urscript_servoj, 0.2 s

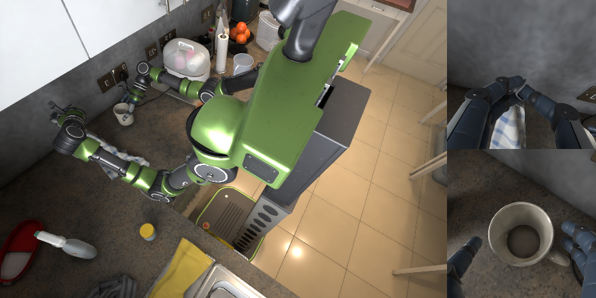R joints -11 42 52 54 -90 42, 747 47 998, 45 46 -76, 72 -70 0, 105, tips 0 -62 145, 12 61 147, -12 61 146. L joints 18 23 104 60 -74 68, 745 304 1195, 91 0 -42, 7 -98 16, 0, tips 0 4 145, 12 -6 147, -12 -4 146. Torso joints 694. Base. Camera -50 476 1903, 23 -49 -84, -83 -55 9
servoj([-0.1851, 0.7352, 0.9075, 0.9433, -1.5762, 0.7287]) # right
rq_move(42) # right
set_thumb([0.000, -0.062, 0.145]) # right
set_index([0.012, 0.061, 0.147]) # right
set_middle([-0.012, 0.061, 0.146]) # right
servoj([0.3226, 0.4014, 1.8122, 1.0490, -1.2978, 1.1911]) # left
rq_move(255) # left
set_thumb([0.000, 0.004, 0.145]) # left
set_index([0.012, -0.006, 0.147]) # left
set_middle([-0.012, -0.004, 0.146]) # left
set_torso([0.694])
set_base([0.000, 0.000, 0.0000])

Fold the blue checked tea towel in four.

servoj([-0.1729, 0.6572, 1.1403, 0.9528, -1.6711, 0.8474]) # right
rq_move(41) # right
set_thumb([0.000, -0.024, 0.126]) # left
set_index([0.012, 0.018, 0.134]) # left
set_middle([-0.012, 0.017, 0.134]) # left
set_base([0.000, 0.000, -0.0001])
